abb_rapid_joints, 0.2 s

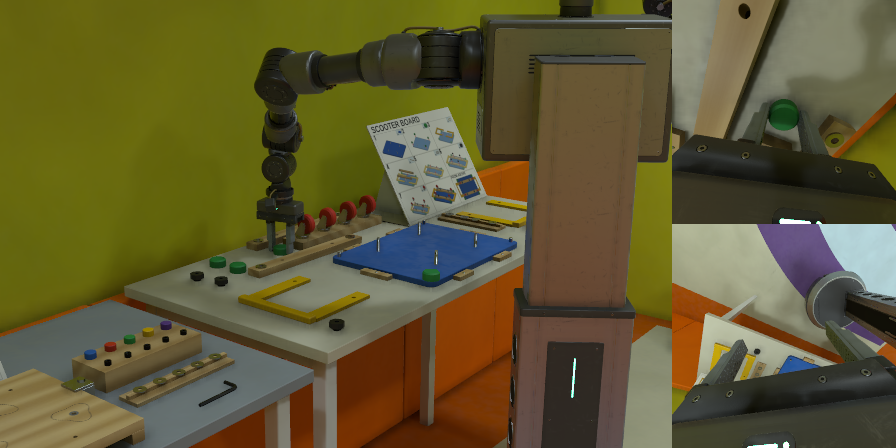R joints 128 34 -125 121 -65 20 -102, 461 -259 342, 0 0 -100, -100 -5 0, 110. L joints 77 68 -124 74 -44 7 78, 399 629 16, 0 0 -100, 38 93 0, 39. Torso joints 854. Base. Camera -1859 338 727, 96 7 -28, 7 -100 0
T_ROB_R: MoveAbsJ [127.8,34.3,-124.8,120.6,-64.7,20.5,-101.6], vmax, fine, tool0;
T_ROB_R: g_MoveTo 110.0;
T_ROB_L: MoveAbsJ [76.5,67.6,-123.6,73.6,-44.0,6.8,78.4], vmax, fine, tool0;
T_ROB_L: g_MoveTo 39.4;
Set_torso [853.9];
Set_base [0.0,0.0,0.0];

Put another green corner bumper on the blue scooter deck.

T_ROB_L: g_MoveTo 27.0;
